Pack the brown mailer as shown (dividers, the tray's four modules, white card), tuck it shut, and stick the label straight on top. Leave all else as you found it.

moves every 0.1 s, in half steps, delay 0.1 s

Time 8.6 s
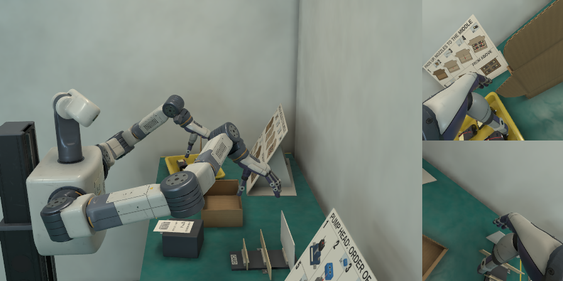C518 R534674640500600500600500503096t515488623i521606624m504606625r487607622l472604602e479640562 L488677741500600500400500497096t515512623i521394624m504394625r487393622l472396602e403676770

hold
R500498500 L500498500
R500492500e500492500 L500492500e500492500
R500484500e500484500 L500484500e500484500
R500476500e500476500 L500476500e500476500
R500470500e500468500 L500468500e500470500
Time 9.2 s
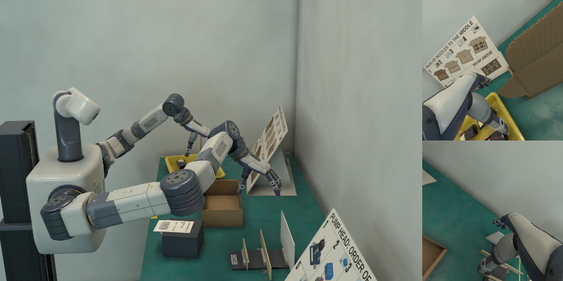C518 R534671640500600500600500503096t515488623i521606624m504606625r487607622l472604602e479637562 L488674741500600500400500497096t515512623i521394624m504394625r487393622l472396602e403672770

R500462500e500462500 L500460500e500462500
R500456500e500458500 L500456500e499454501
R500448500e499454501 L500450500e497446503
R499454501e499458501 L500454500e499452501
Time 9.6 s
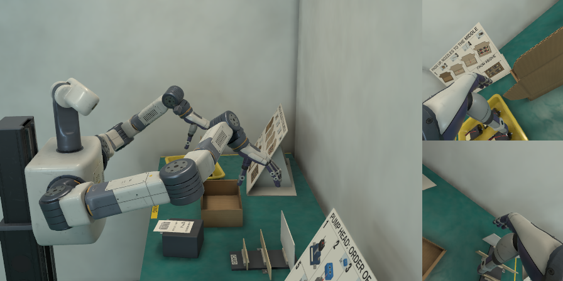C518 R534662640500600500600500503096t515488623i521606624m504606625r487607622l472604602e479628563 L488665741500600500400500497096t515512623i521394624m504394625r487393622l472396602e402662770

R500460500e500462500 L500460500e500460500
R500460500e500460500 L500462500e500460500
R500462500e500460500 L500462500e500462500
R500462500e500462500 L500460500e500462500
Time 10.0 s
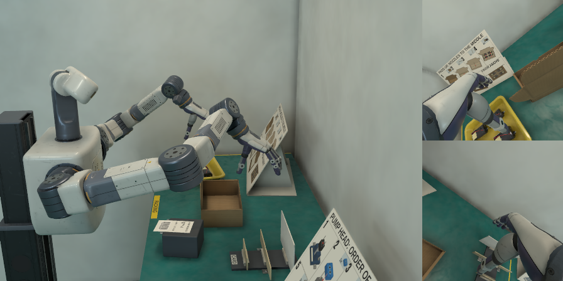C518 R534653640500600500600500503096t515488623i521606624m504606625r487607622l472604602e479621563 L488657741500600500400500497096t515512623i521394624m504394625r487393622l472396602e402655770

R500464500e500464500 L500464500e500464500
R500462500e500462500 L501464499e500462500
R500464500e500462500 L501464499e501464499
R500460500e500460500 L500458500e500460500
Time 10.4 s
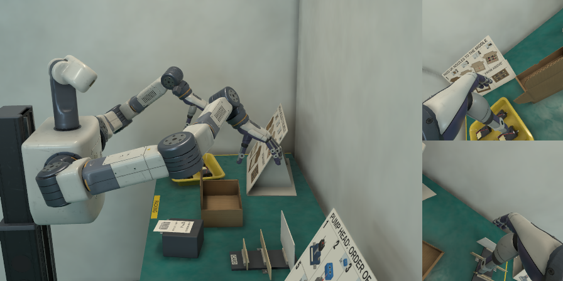C518 R534644640500600500600500503096t515488623i521606624m504606625r487607622l472604602e479610563 L488647741500600500400500497096t515512623i521394624m504394625r487393622l472396602e402644770

R500460500e500460500 L500460500e500460500
R500460500e500460500 L500462500e500462500
R500462500e500462500 L500464500e500464500
R500462500e500464500 L500462500e500462500
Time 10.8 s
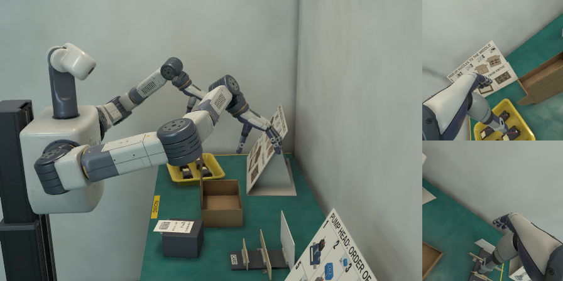C518 R534635640500600500600500503096t515488623i521606624m504606625r487607622l472604602e479602563 L488639741500600500400500497096t515512623i521394624m504394625r487393622l472396602e402636770

R500462500e500462500 L500462500e500462500
R500462500e500462500 L500462500e500462500
R500464500e500462500 L500464500e500464500
R500464500e500462500 L500462500e500462500
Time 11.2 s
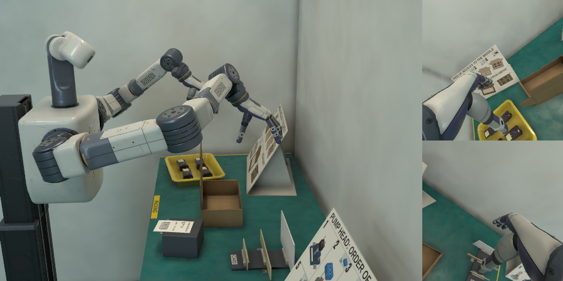C518 R534627640500600500600500503096t515488623i521606624m504606625r487607622l472604602e479593563 L488630741500600500400500497096t515512623i521394624m504394625r487393622l472396602e402627770

R500464500e500464500 L500464500e500464500
R500464500e500464500 L500464500e500464500
R500464500e500464500 L500464500e500466500
R500462500e500464500 L500462500e500462500
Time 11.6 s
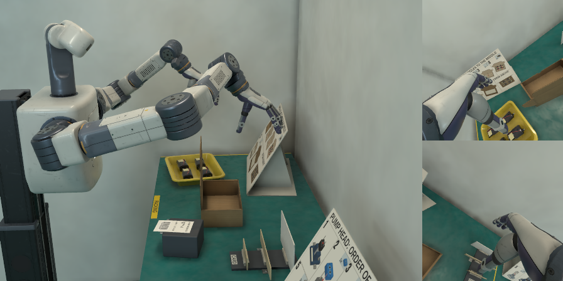C518 R534619640500600500600500503096t515488623i521606624m504606625r487607622l472604602e479585563 L488622741500600500400500497096t515512623i521394624m504394625r487393622l472396602e402619770

R500464500e500464500 L500464500e500464500
R500464500e500464500 L500464500e500464500
R500464500e500464500 L500466500e500466500
R500466500e500466500 L500466500e500466500
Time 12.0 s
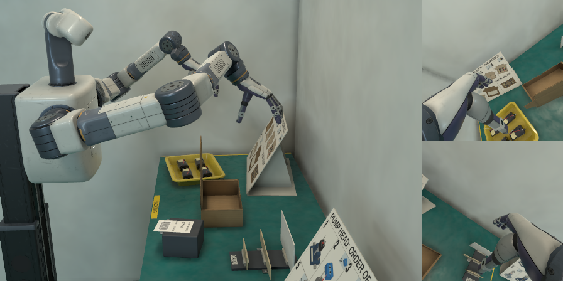C518 R534611640500600500600500503096t515488623i521606624m504606625r487607622l472604602e479577563 L488614741500600500400500497096t515512623i521394624m504394625r487393622l472396602e402611770

R500468500e500466500 L500466500e500466500
R500468500e500466500 L500466500e500466500
R501464499e500466500 L500466500e500466500
R500466500e500466500 L500468500e500468500
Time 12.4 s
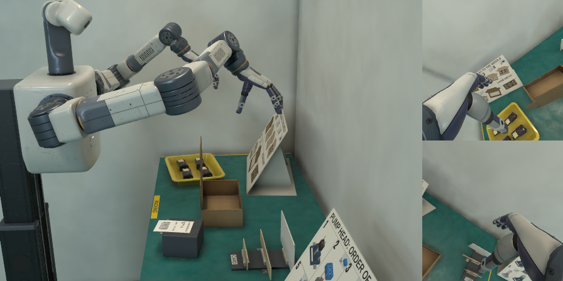C518 R534603640500600500600500503096t515488623i521606624m504606625r487607622l472604602e478570563 L488607741500600500400500497096t515512623i521394624m504394625r487393622l472396602e402604770

R500468500e500468500 L500468500e500468500
R500472500e501470499 L500472500e501472499
R500480500e503472497 L500478500e503482497
R500488500 L500486500
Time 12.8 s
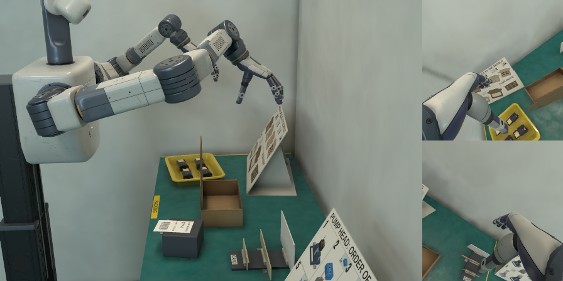C518 R534597640500600500600500503096t515488623i521606624m504606625r487607622l472604602e479563562 L488600741500600500400500497096t515512623i521394624m504394625r487393622l472396602e403598770

R500496500
hold
hold
hold
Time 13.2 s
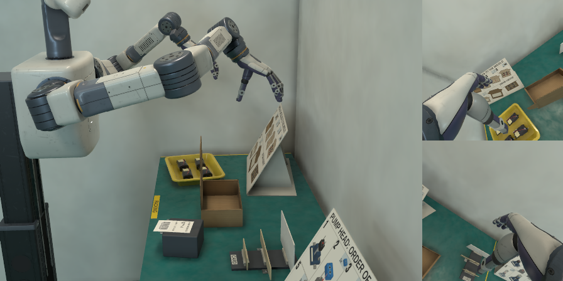C518 R534596640500600500600500503096t515488623i521606624m504606625r487607622l472604602e479562562 L488599741500600500400500497096t515512623i521394624m504394625r487393622l472396602e403598770

B500499500
R500498500 B500490500
B500475500
B500461500
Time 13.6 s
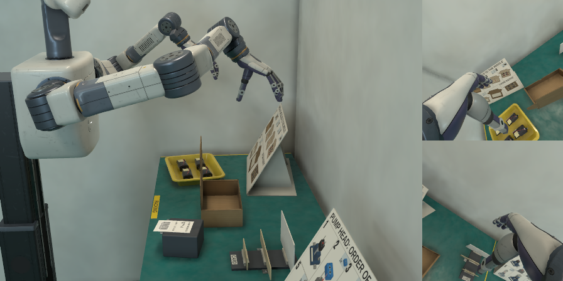C518 R534596637500600499600500503096t515488623i521606624m504606625r487607622l472604602e479562558 L488600738500600499400500497096t515512623i521394624m504394625r487393622l472396602e403598765

B500457500
B500462500
B500475500
hold
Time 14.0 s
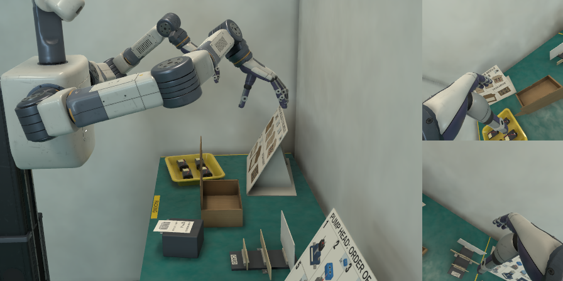C518 R535595616500600501600500503096t515488623i521606624m504606625r487607622l472604602e479562541 L489598717500600501400500497096t515512623i521394624m504394625r487393622l472396602e403598749

hold
hold
hold
hold
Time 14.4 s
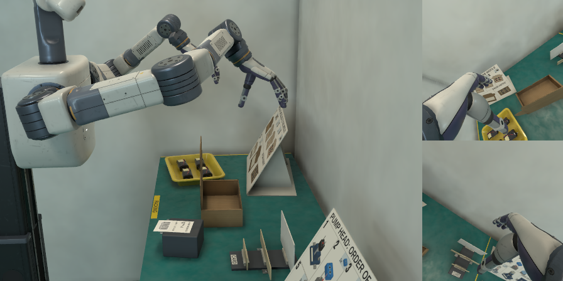C518 R535596621500600500600500503096t515488623i521606624m504606625r487607622l472604602e479562542 L488600722500600499400500497096t515512623i521394624m504394625r487393622l472396602e403598750

hold
hold
hold
hold
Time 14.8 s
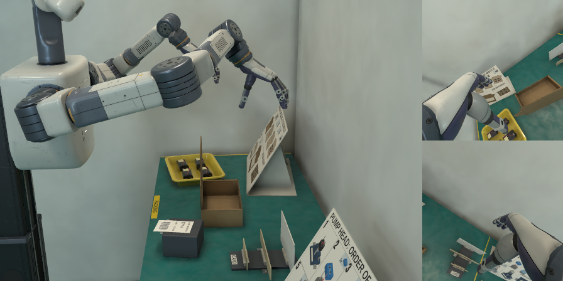C518 R535596619500600500600500503096t515488623i521606624m504606625r487607622l472604602e479562542 L489599720500600500400500497096t515512623i521394624m504394625r487393622l472396602e403598749

hold
hold
Li501500500r500505501
Lm501500500r500528499l501515506
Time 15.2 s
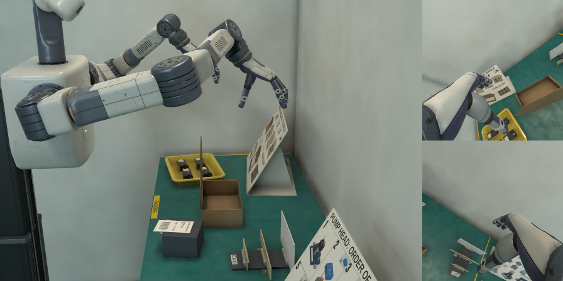C518 R535596619500600500600500503096t515488623i521606624m504606625r487607622l472604602e479562542 L489599720500600500400500497096t515512623i521394624m504394625r487394622l472396602e403598749

Li502500500m502500500r501560478l505546502
Lr502559452l507564478
Lr504536447l506548454
Ll503521458
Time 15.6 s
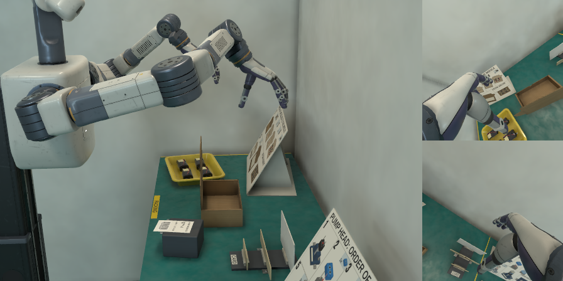C518 R535596620500600500600500503096t515488623i521606624m504606625r487607622l472604602e479562542 L488599720500600500400500497096t515512623i523394624m506394625r490460579l478460584e403598749

Ll500500478
Lr500499497l500499493
L505512494t500491501i501512501m500509500l501499497
L521538481500500506500t500488501i501515501m500512500r500500499l501500498
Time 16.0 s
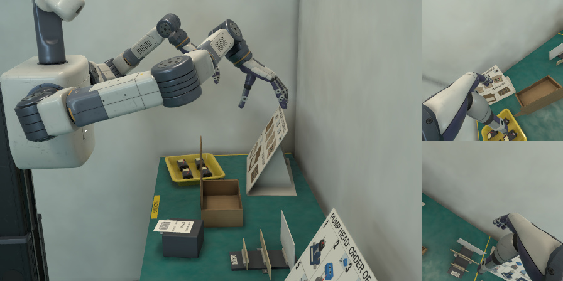C518 R535596619500600500600500503096t515488623i521606624m504606625r487607622l472604602e479562542 L489600719500600500400500497096t515511623i523397625m506396625r490460566l478461561e403598749

L533566473499500510500t500487501i500513500m500512500
L538592483499500510500t500488500i500511500m500512500
L536608490499502510500t500487500i500512500m500512500
L535606489499502510500t500487500i500513500m500512500
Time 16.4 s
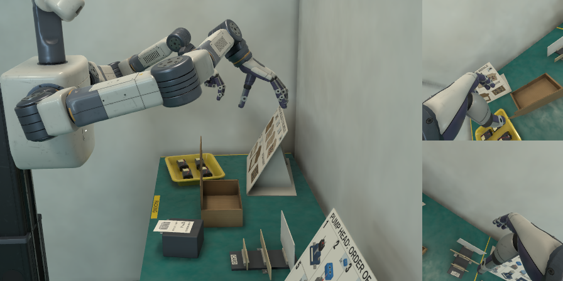C518 R535596619500600500600500503096t515488623i521606624m504606625r487607622l472604602e479562542 L496619715492600499400492498065t515494624i524415625m506412625r490460566l479461560e407602748

L535596486500500508500t500488500i500506500m500512500
L535590483502500510500t500496500i500505500m500505500
L535590480502500510500t500498500m500505500
L535590480500500508500t500502500i500501500m501500500
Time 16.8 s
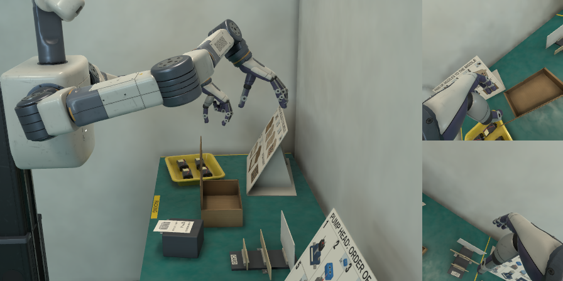C518 R535595619500600500600500503096t515488623i521606624m504606625r487607622l472604602e479562542 L503637713485599500401485498047t515484624i524423625m506422625r490460566l479461560e413611744

L536590482500502508500t500494499i500503499m500504499l500500499
L536592482500502508500t500498500i500501500m500502500
L535592480500500508500t500493499i500504499m500504499
L533592482500500508500t500500501i500499500m500500501
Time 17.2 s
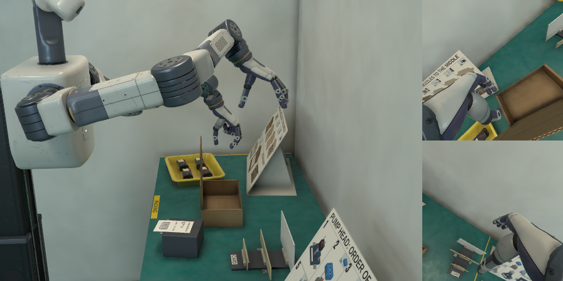C518 R535596619500600500600500503096t515488623i521606624m504606625r487607622l472604602e479562542 L510657708478597499403478499042t515482624i524425625m506425625r490460566l479461559e421622737

L536592482500500508500i500499500m500499500
L536590482500500508500
L533588482500500508500t500501500
L531582485500500508500
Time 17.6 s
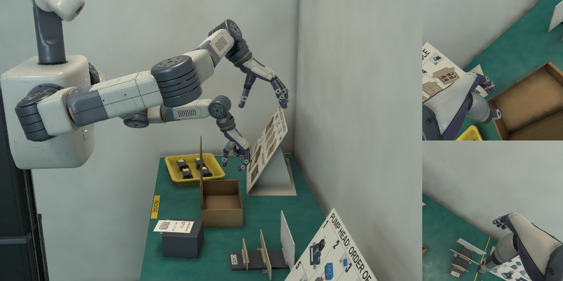C518 R535596619500600500600500503096t515488623i521606624m504606625r487607622l472604602e479562542 L519680704469595499405469499042t515482625i524425625m506424625r490460566l479461559e431632726

L525566488502500507500
L517542491
L507520495500500500500
L501508499
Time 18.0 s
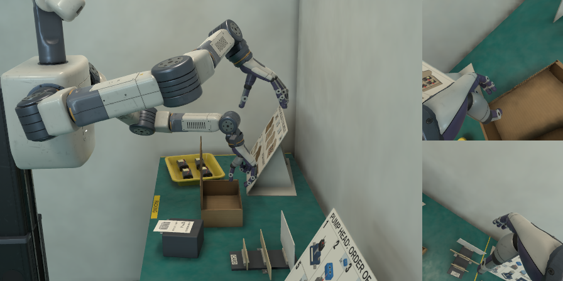C518 R535596619500600500600500503096t515488623i521606624m504606625r487607622l472604602e479562542 L522690702466594500406466499042t515482625i524425625m506424625r490460566l479461559e436635720

hold
hold
hold
hold
Le503484511
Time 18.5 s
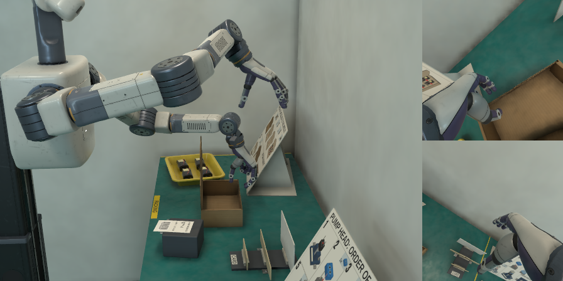C518 R535596619500600500600500503096t515488623i521606624m504606625r487607622l472604602e479562542 L523690702466594499406466499042t515482625i524425625m506424625r490460566l479461559e436635720

L500500500e508466524
Le510458528
Le511456526
Le511456524
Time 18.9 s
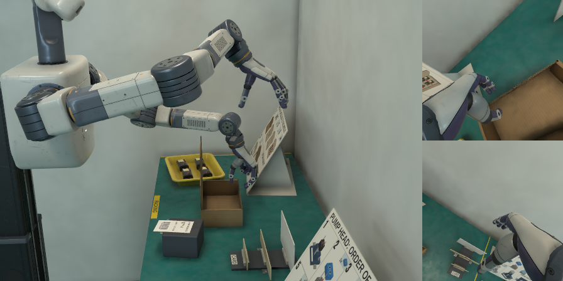C518 R535596619500600500600500503096t515488623i521606624m504606625r487607622l472604602e479562542 L523690702466594500406466499042t515482625i524425625m506424625r490460566l479461559e437627726

Le512458519
Le515458516
Le515458514
Le513458512
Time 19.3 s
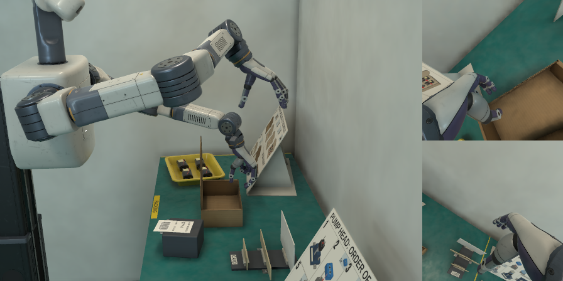C518 R535596619500600500600500503096t515488623i521606624m504606625r487607622l472604602e479562542 L523690702466594500406466499042t515482625i524425625m506424625r490460566l479461559e440618729

Le516458509
Le516460506
Le516462504
Le517462502
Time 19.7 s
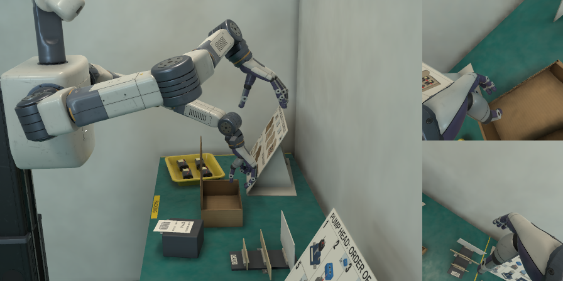C518 R535595619500600500600500503096t515488623i521606624m504606625r487607622l472604602e479562542 L523690702466594500406466499042t515482625i524425625m506424625r490460566l479461559e443609731

Le516462501
Le518460498
Le517460497
Le520462494
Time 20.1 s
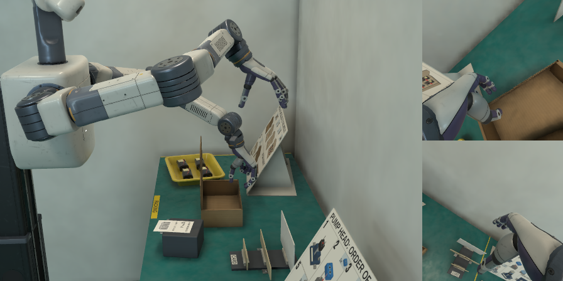C518 R535595619500600500600500503096t515488623i521606624m504606625r487607622l472604602e479562542 L523690702466594500406466499042t515482625i524425625m506424625r490460566l479461559e447600731

Le518470492
hold
hold
hold
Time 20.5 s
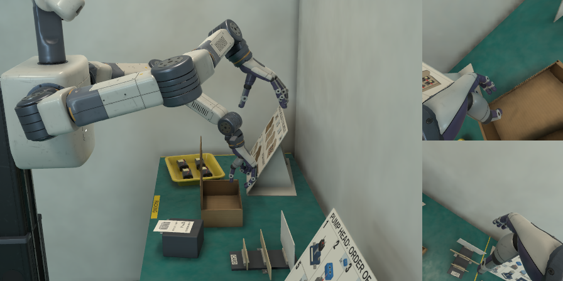C518 R535596619500600500600500503096t515488623i521606624m504606625r487607622l472604602e479562542 L523690702466594499406466499042t515482625i524425625m506424625r490460566l479461559e449596730

hold
L497518500500502500500t500494499i500504500m500505500
L497536500t500494499
L496542502501502501500t500495500i500504500
L497536503t500497500i500504500m500505500
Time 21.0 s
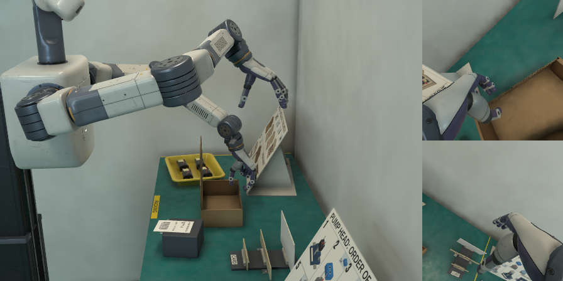C518 R535596619500600500600500503096t515488623i521606624m504606625r487607622l472604602e479562542 L522695702466594500406466500034t515477624i524428625m506429625r490460566l479461559e450599728

L499522501t500497500i500504500
Lt500497500i500504500m500505500
L500500500t500497500i500504500m500505500
Lt500497500i500504500
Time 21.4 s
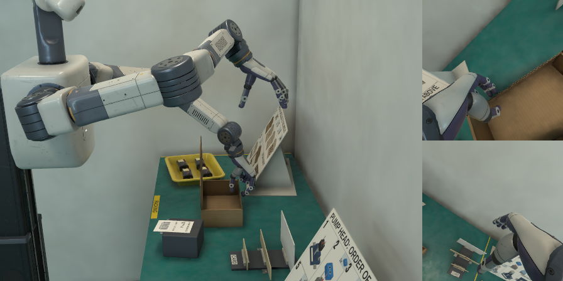C518 R535596619500600500600500503096t515488623i521606624m504606625r487607622l472604602e479562542 L522699702465594501406465500026t515474624i524433625m506434625r490460566l479461559e451601728

Lt500497500i500504500m500505500
Lt500497500i500504500m500505500
Lt500496500i500504500m500505500
Lt500496500i500504500m500499500
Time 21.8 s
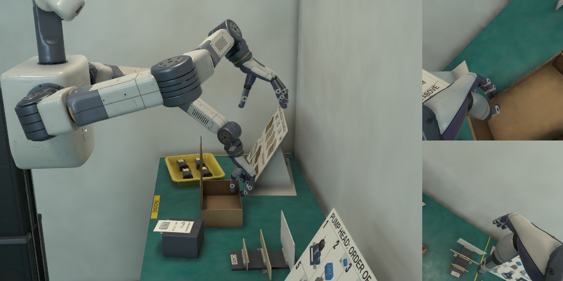C518 R535596619500600500600500503096t515488623i521606624m504606625r487607622l472604602e479562542 L522699702465594501406465500018t515471624i524437625m506438625r490460566l479461559e451601728

Lt500496500i500504500m500498500
Lt500496500i500504500m500498500
Lt500496500i500499500
Lt500496500i500499500
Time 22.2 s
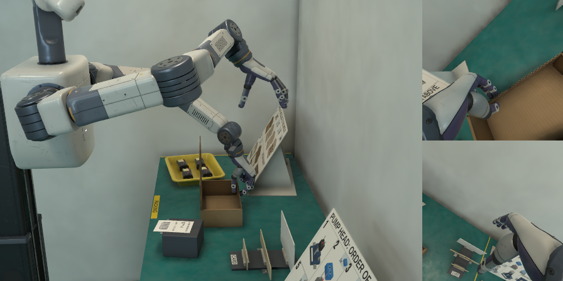C518 R535596619500600500600500503096t515488623i521606624m504606625r487607622l472604602e479562542 L522699702465594501406465500011t516466624i524442625m506438625r490460566l479461559e451601728

Lt499496500
Lt499496500
Lt500496500
Lt500496500
